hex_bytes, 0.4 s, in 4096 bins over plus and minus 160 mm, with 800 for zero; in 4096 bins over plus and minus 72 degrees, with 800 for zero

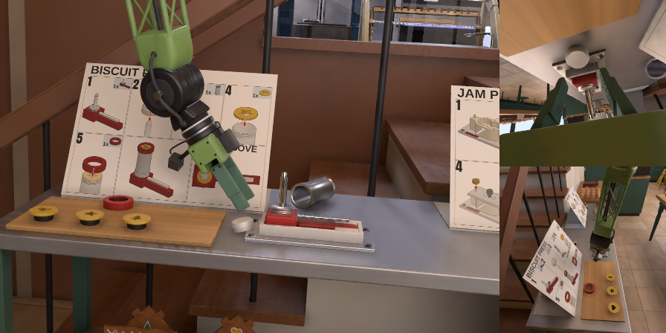R 10 318 1107, 58 81 -7, 13 -1 99, 56. Base. Camera 373, 1 22 97, 100 -5 0

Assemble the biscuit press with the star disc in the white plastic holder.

8BC7E59457FD7C4805764800800800
